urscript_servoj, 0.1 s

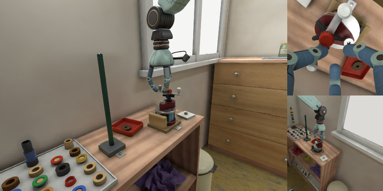R joints 25 23 95 5 53 -96, 444 -217 152, -1 -1 -100, 38 92 -1, 27, tips 0 -20 146, 19 11 147, -19 11 146. Torso joints 194. Base. Camera 302 323 289, 37 -89 -28, -93 -37 -5
servoj([0.4439, 0.3965, 1.6651, 0.0905, 0.9176, -1.6729])
rq_move(206)
set_thumb([0.000, -0.020, 0.146])
set_index([0.019, 0.011, 0.147])
set_middle([-0.019, 0.011, 0.146])
set_torso([0.194])
set_base([0.000, 0.000, 0.0000])

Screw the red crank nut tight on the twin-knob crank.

servoj([0.4667, 0.4058, 1.6549, 0.0958, 0.9192, -1.6986])
rq_move(197)
set_thumb([0.000, -0.028, 0.148])
set_middle([-0.020, 0.011, 0.146])
set_base([0.000, 0.000, -0.0001])
